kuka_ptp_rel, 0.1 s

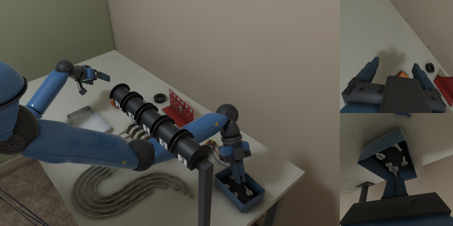R joints 35 44 56 -34 -104 93, 484 -646 72, -39 -40 -83, 70 -71 1, 6. L joints -6 27 89 0 -68 25, 741 146 120, 74 -8 -67, 18 -93 31, 94. Torso joints 586. Camera -180 -774 887, 68 39 -62, 46 -88 -5

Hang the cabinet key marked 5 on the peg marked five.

R: PTP_REL {A1 -0.01, A2 -0.05, A3 0.42, A4 -0.06, A5 -0.29, A6 -0.20}
R: GRIP(0.3)
L: PTP_REL {A1 0.01, A2 -0.03, A3 0.05, A4 0.02, A5 -0.01, A6 -0.01}
